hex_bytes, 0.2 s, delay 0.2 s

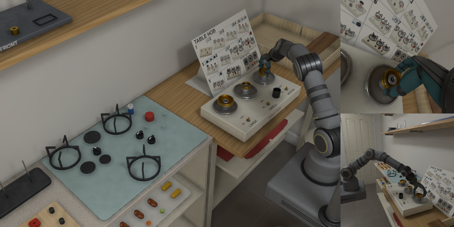R 423 1050 1479, 0 100 0, -25 0 97, 55, tips 13 3 104, 17 71 106, 3 70 106. Base. Camera 1159, -2 66 75, 100 3 0

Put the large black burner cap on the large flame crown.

A1F7B67D67FB8037C10008007867ED8008787FB7FF88E7FA800800800
